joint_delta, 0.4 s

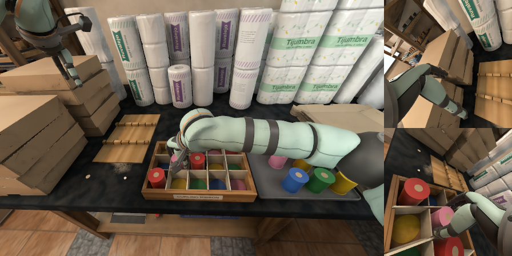R joints 100 23 -71 97 86 -75 64, 457 154 72, 0 -2 -100, 56 83 -1, 54, tips 13 6 105, 18 73 105, 3 72 105. L joints 151 93 -118 96 -140 121 -141, 503 453 302, 0 0 -100, -50 -87 0, 81, tips 12 10 103, 18 -89 104, 3 -90 105. Torso joints 175. Base. Head 14 29. Camera 195 24 449, 73 21 -65, 24 -97 -5

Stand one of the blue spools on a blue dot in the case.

R529510512503535480514506t500497500i500503500m500504500 Lt500500500i500500500m500500500 B500500500
